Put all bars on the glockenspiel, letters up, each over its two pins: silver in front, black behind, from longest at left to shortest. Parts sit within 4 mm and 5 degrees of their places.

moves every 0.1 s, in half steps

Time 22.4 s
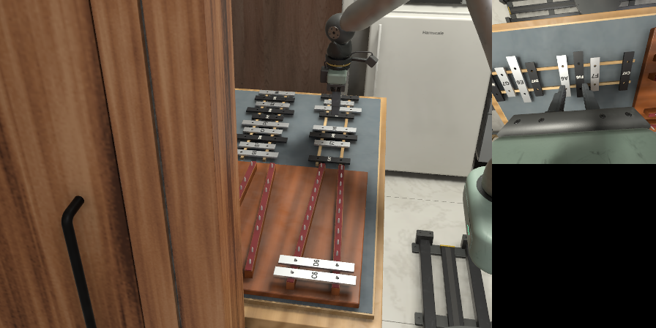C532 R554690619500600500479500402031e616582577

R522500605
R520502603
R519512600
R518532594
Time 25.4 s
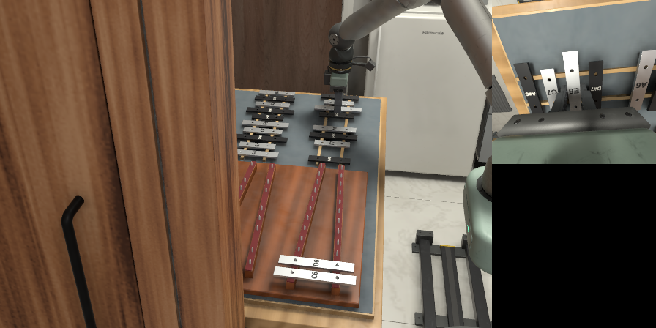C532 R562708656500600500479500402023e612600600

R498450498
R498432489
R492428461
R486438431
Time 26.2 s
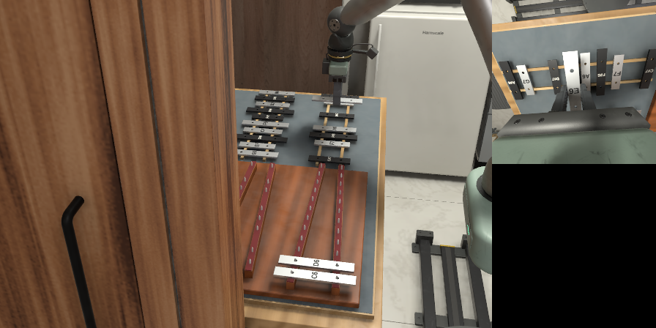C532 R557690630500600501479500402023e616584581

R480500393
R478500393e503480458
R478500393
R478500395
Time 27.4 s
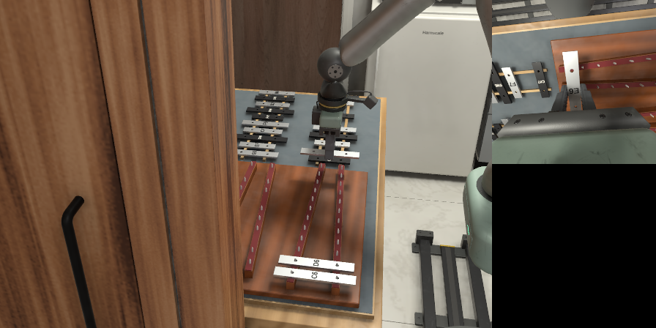C532 R543690558500600500479500402023e613575553

R478500393
R478500393
R478500395
R478500395
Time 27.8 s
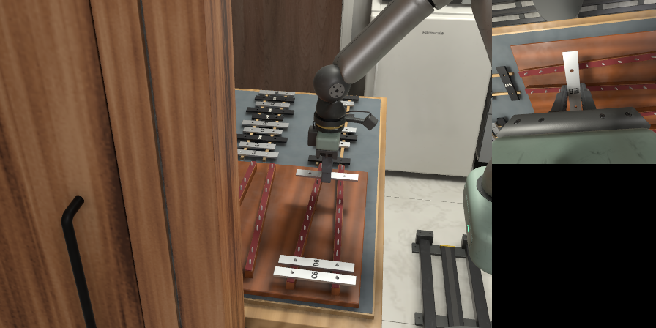C532 R538690534500600500479500402023e609576546

R478500393
R478500393e467516474
R478500393e465518474
R478500393
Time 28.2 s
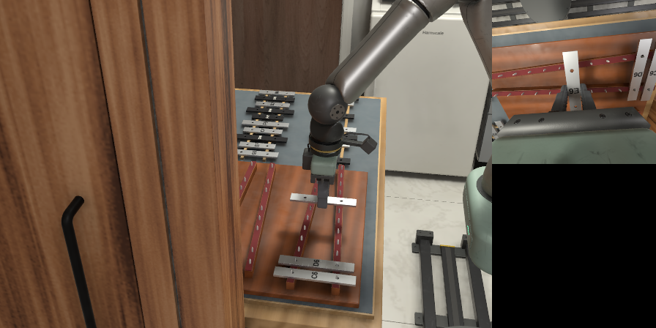C532 R534690510500600500479500402023e601579539

R478504393
R481512400
R485524421
R490532444
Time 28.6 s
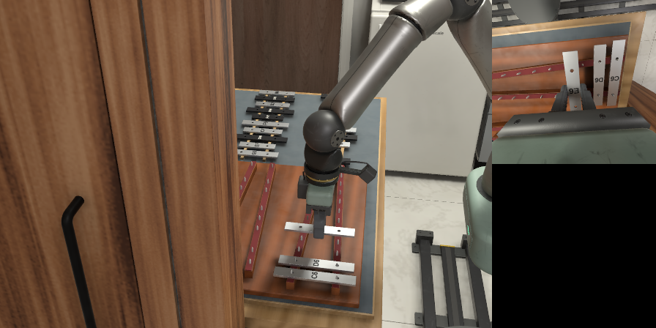C532 R530693488500600501479501402023e593585530

R494526472
R498514491
hold
hold
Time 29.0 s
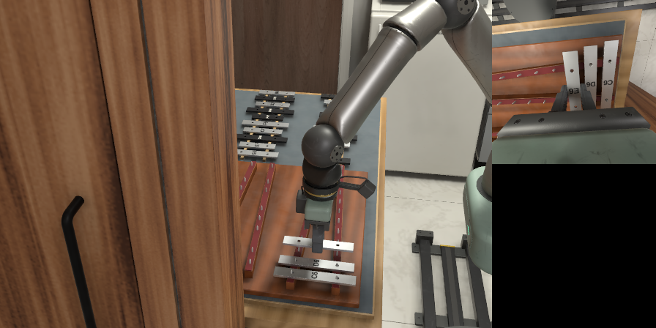C532 R529697484500600500479500402023e590588528

hold
R502508502
R502516502498500498500
R500520500
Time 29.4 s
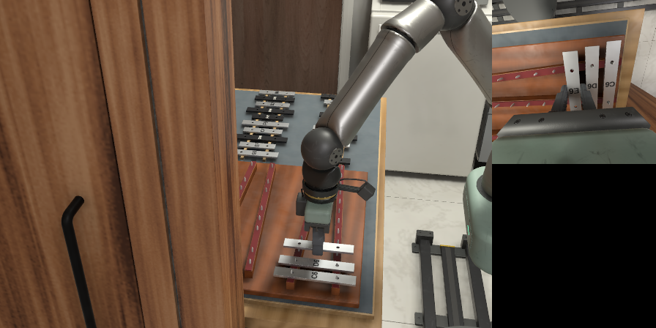C532 R529699485501600500479500402023e589588528

R500520500
R500514500
R500510500
hold
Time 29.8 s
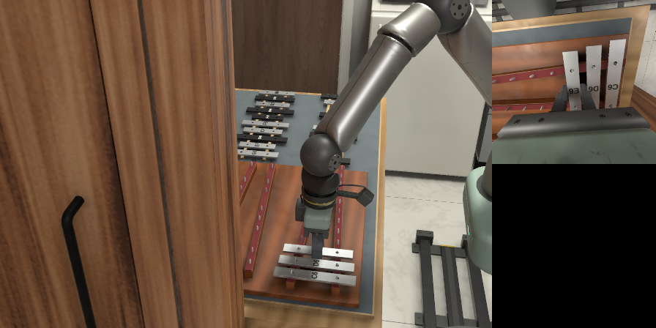C532 R529702485501600499479500402023e587590528

hold
hold
R500500500500500500503
hold
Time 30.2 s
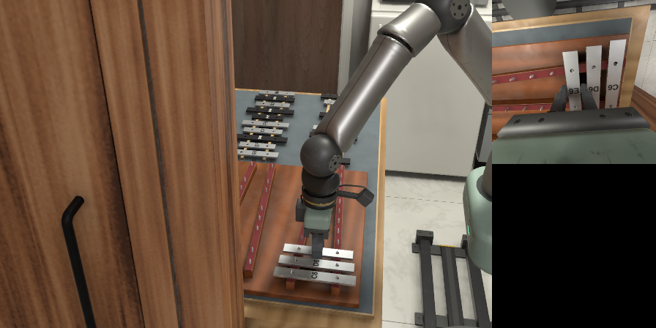C532 R529702485501600500479500402026e587590527

R500494500
R500482500
R498466508
R497448524
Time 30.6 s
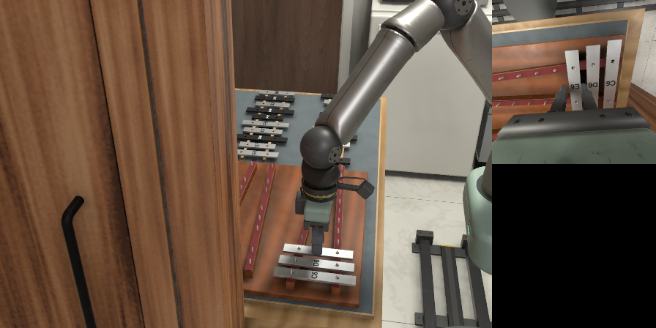C532 R529698485501600500479500402026e589588528

R493448552
R488466581
R484486603502500500505
R484496609
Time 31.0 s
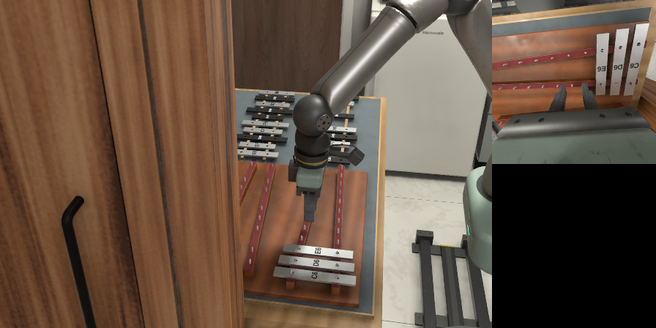C532 R526690505500600500479500402031e595584536

R485498607
R485500607
R484502609e501502549
R484502609
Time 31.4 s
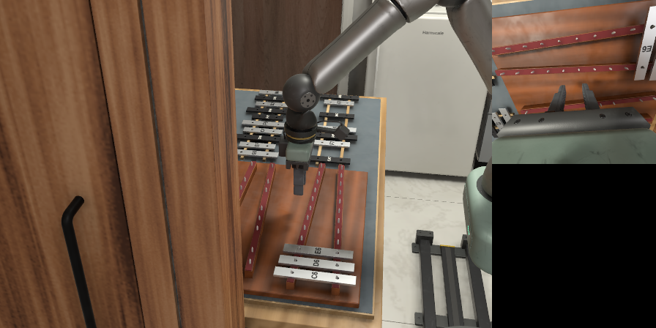C532 R522690529500600500479500402031e596583546

R484500609
R485498607
R484500609
R484502609
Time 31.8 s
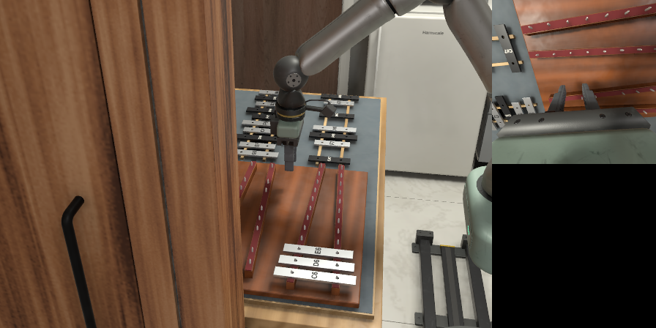C532 R519690551500600500480500402031e596585556

R485500607
R485500607
R484500609
R484500609
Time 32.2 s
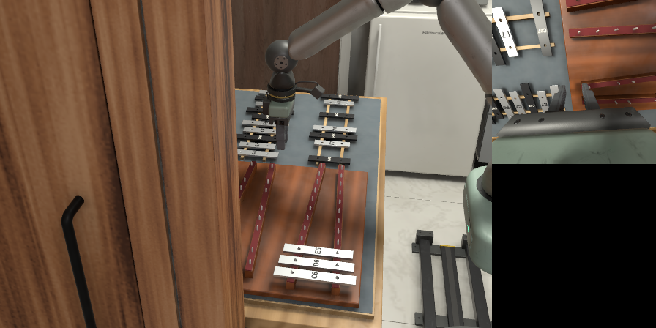C532 R515690575501600500480500402031e594589565

R485500607
R483500607
R482500609
R484502609
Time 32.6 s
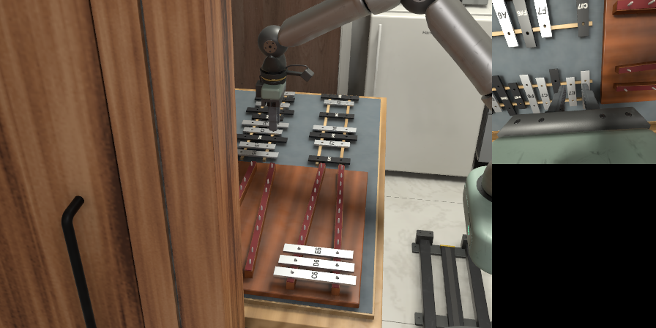C532 R511690602501600500480500402031e591596575

R485502607e488548555
R485500607e486554554
R485510605
R486530599
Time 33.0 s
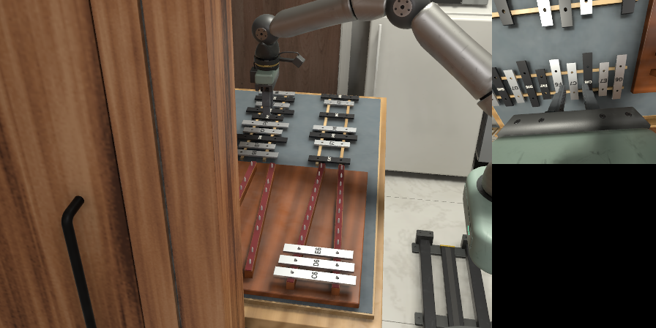C532 R508691623501600500479500402031e587608587

R489546579
R494554548
R496546520
R497528505
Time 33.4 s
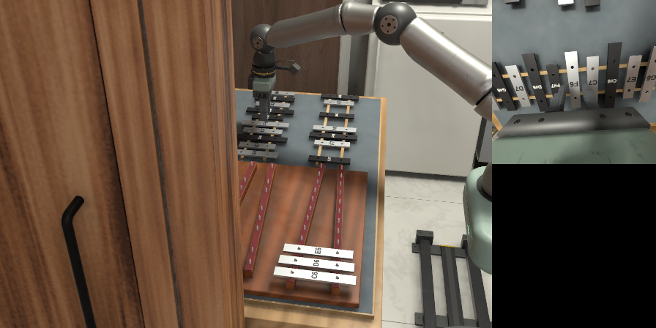C532 R506702635501600500480500402031e583621593

R498512500
R500504498
hold
hold
hold
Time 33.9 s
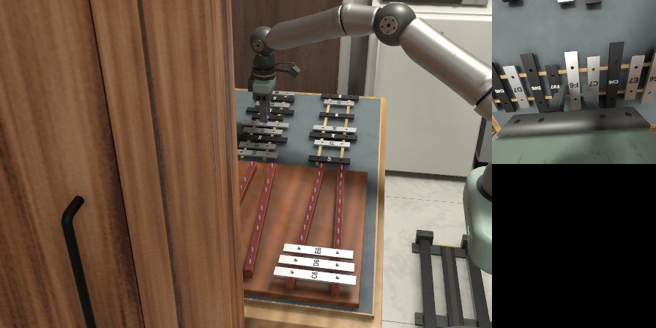C532 R506703635500600500479500402031e583621593

R500510500
R500520500
R500524500
R500522498
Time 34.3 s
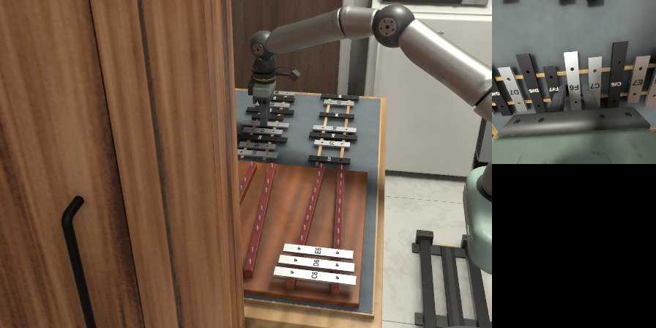C532 R506706635500600500479500402031e582622594

R502516498
R500510500
hold
hold
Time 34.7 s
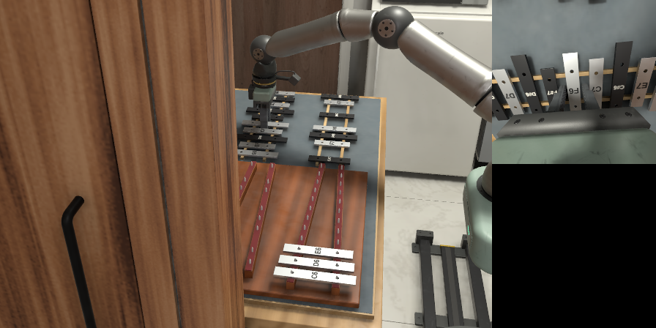C532 R506709635500600500479500402031e582623594

R500500500500500502497
hold
R500500500500500500497
R500500500
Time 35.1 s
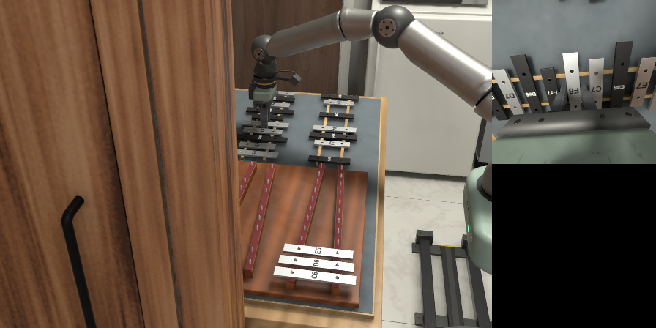C532 R506709635500600500479500402025e582623594

R500500500500500500497
hold
R500500500500500500497
hold
R500498500
R500488500
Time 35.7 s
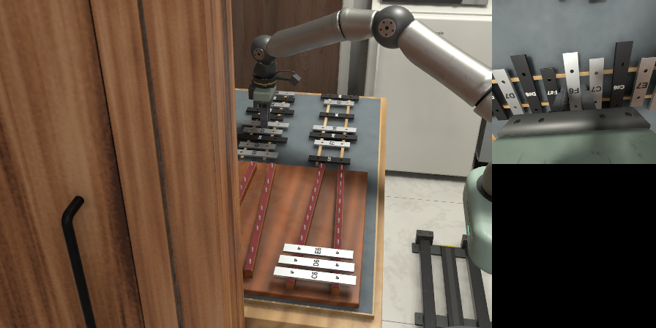C532 R506709635500600500479500402023e582623594

R500476500
R500454498
R502434492
R506428464
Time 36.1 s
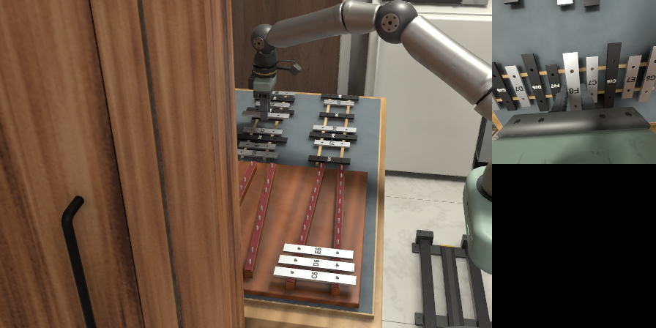C532 R507700635500600500479500402023e584618592

R510434437
R513460413
R517486401
R517498395
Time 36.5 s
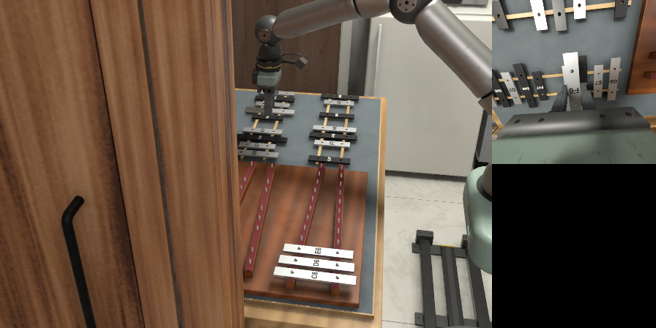C532 R509691620500600500479500402023e589603583

R517498395
R517500395
R516500397e517464461
R516500397e514468462
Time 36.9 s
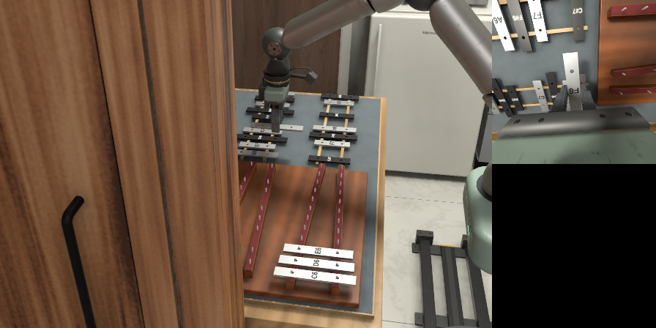C532 R513690593499600501480500402023e593593573

R518500398e513470458
R517498393
R517500395
R516500397
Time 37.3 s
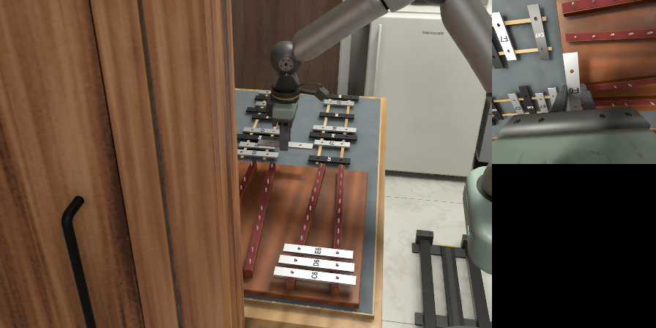C532 R518690570499600501479500402023e596587563

R516500397
R517500395
R517498395
R517500395
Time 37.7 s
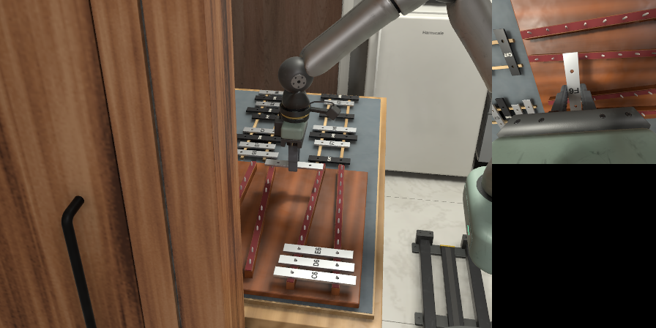C532 R522690546500600500479500402023e598583553

R516500397
R516500397
R517498395
R517500395
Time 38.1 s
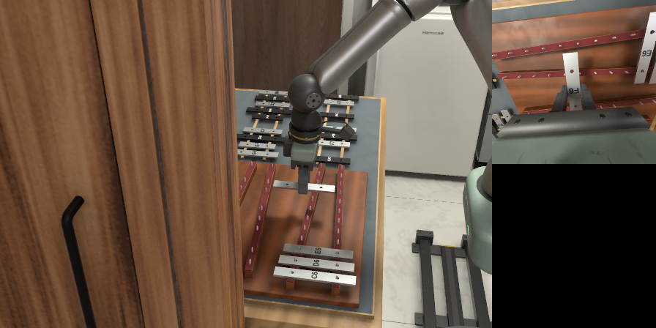C532 R525690523500600500479500402023e598581544

R516500397e493502468
R518506400
R517512403
R513524423
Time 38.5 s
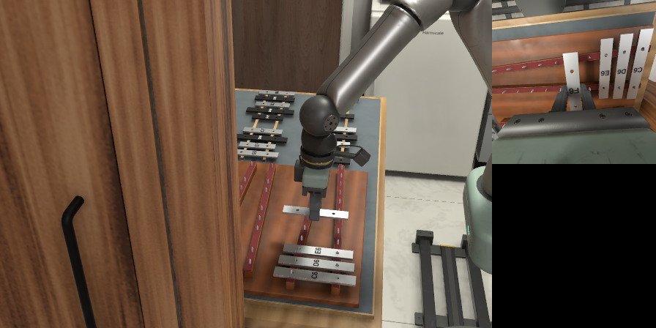C532 R529692500500600500479500402023e596582536

R507532448
R503526476
R502514492
hold
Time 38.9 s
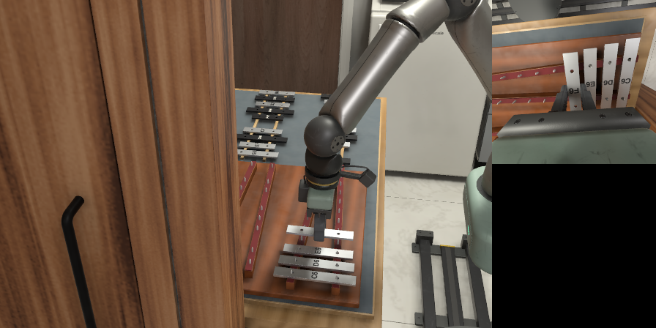C532 R531697493500600500479500402023e593585532

hold
hold
R500506500
R500514500
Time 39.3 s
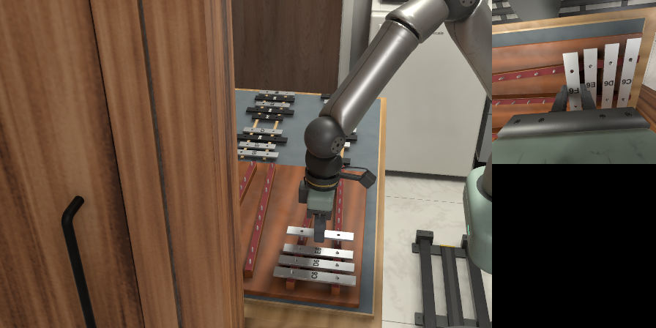C532 R531698493500600500479500402023e592585532

R500518502
R500520502
R500516500
R500510498
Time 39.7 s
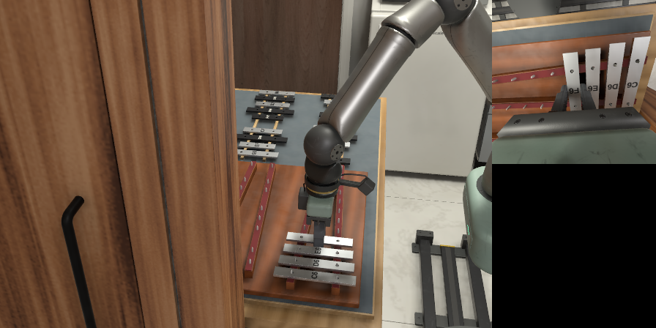C532 R531702494500600500479500402023e590587532

R500504498
hold
hold
R500500500500500500503
hold
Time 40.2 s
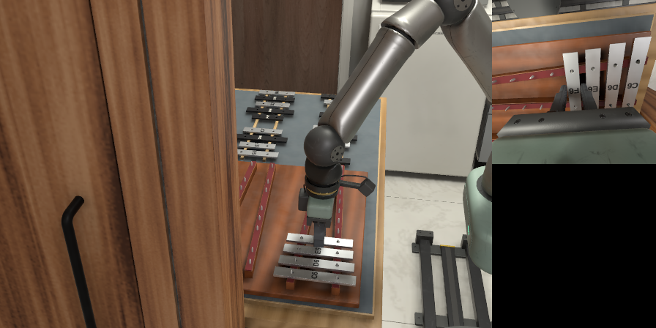C532 R531702493500600500479500402026e590587531

R500494500
R500484500
R499470506
R494452517
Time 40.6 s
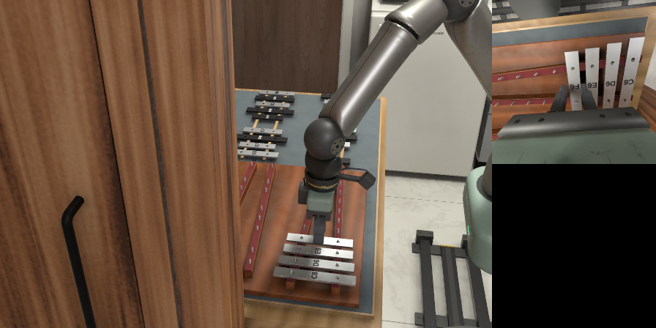C532 R530697494500600500480500402026e592585532

R487450540
R478464571
R470482592500500498505
R468494597
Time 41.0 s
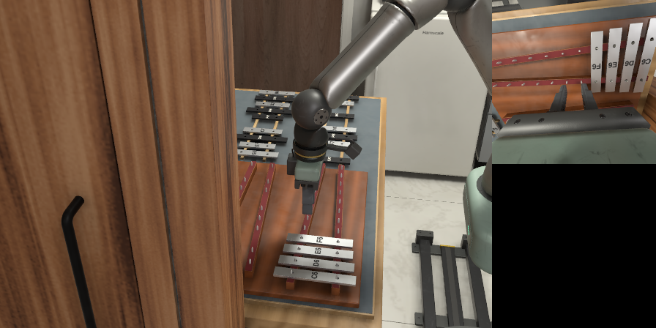C532 R526690508500600500479500402027e595583538

R468500597
R470500598
R468500597
R468500597e490514547
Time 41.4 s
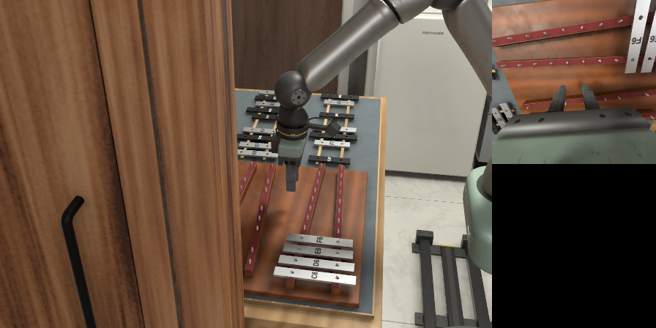C532 R518690533500600500480500402031e594584547

R468502599
R470500600
R469500596
R468500597
